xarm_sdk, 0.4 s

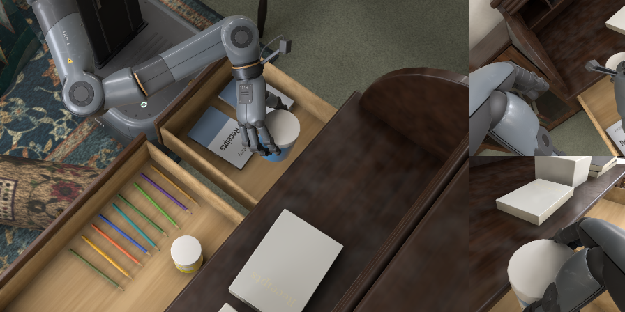R 669 -157 191, 53 19 -83, 34 -94 0, 72, tips 17 3 125, 28 92 126, 6 92 125, -16 90 121. L 508 25 440, 0 0 -100, -100 0 0, 96, tips 17 13 122, 29 -106 123, 6 -107 125, -18 -107 121. Camera 991 -674 1417, -27 31 -91, 77 64 -1
right.set_servo_cartesian([669.1, -157.0, 190.5, -179.7, -34.3, 19.6])
right.set_gripper_position(640)
right.move_thumb(16.5, 3.1, 124.7)
right.move_index(27.6, 91.5, 126.1)
right.move_middle(5.6, 92.2, 124.9)
right.move_ring(-16.4, 89.7, 121.1)
left.set_servo_cartesian([508.0, 24.8, 440.1, 179.9, 0.0, -90.1])
left.set_gripper_position(850)
left.move_thumb(16.8, 12.6, 122.0)
left.move_index(29.1, -106.0, 123.5)
left.move_middle(5.6, -106.9, 124.6)
left.move_ring(-18.0, -107.0, 121.0)

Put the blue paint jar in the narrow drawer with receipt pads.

right.set_servo_cartesian([668.9, -158.4, 107.1, -179.7, -34.4, 19.6])
right.set_gripper_position(505)
right.move_thumb(20.4, 42.7, 120.6)
right.move_index(26.6, 73.5, 126.1)
right.move_middle(4.6, 73.2, 121.9)
right.move_ring(-16.5, 89.5, 121.1)
left.set_servo_cartesian([507.7, 24.7, 440.3, 180.0, 0.0, -90.0])
